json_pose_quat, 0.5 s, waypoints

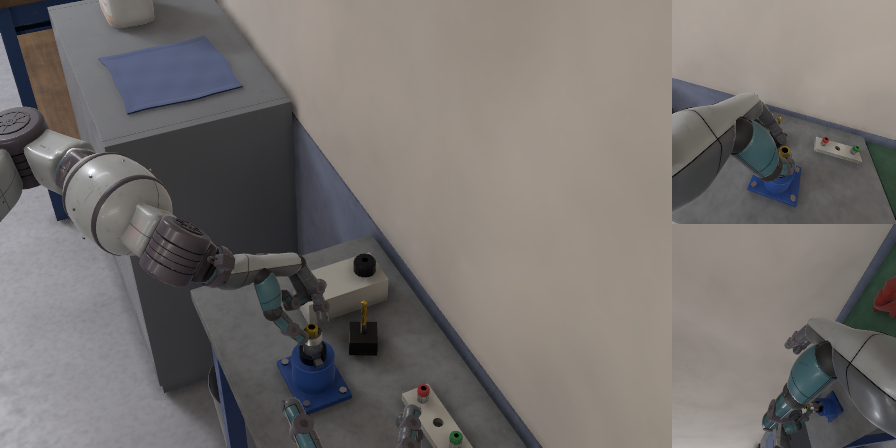R 691 -182 362, 23 96 17, 92 -16 -36, 119, tips 21 -14 152, 30 130 154, 6 130 155. L 746 153 145, 35 -53 -77, -83 -56 1, 17, tips 22 -32 153, 23 -84 155, 9 -55 86. Base. Camera 491 -685 1123, 25 71 -66, 94 -34 0
{"right": {"position": [0.691, -0.182, 0.362], "rotation": [0.576, -0.569, -0.298, -0.505], "gripper": 0.119, "thumb": [0.021, -0.014, 0.152], "index": [0.030, 0.130, 0.154], "middle": [0.006, 0.130, 0.155]}, "left": {"position": [0.746, 0.153, 0.145], "rotation": [0.163, 0.833, -0.438, 0.296], "gripper": 0.017, "thumb": [0.022, -0.032, 0.153], "index": [0.023, -0.084, 0.155], "middle": [0.009, -0.055, 0.086]}, "base": [0.000, 0.000, 0.000]}

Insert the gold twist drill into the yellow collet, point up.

{"left": {"position": [0.774, 0.198, 0.167], "rotation": [0.182, 0.817, -0.438, 0.330], "gripper": 0.025, "thumb": [0.022, -0.027, 0.153], "index": [0.022, -0.090, 0.155], "middle": [0.009, -0.055, 0.092]}}
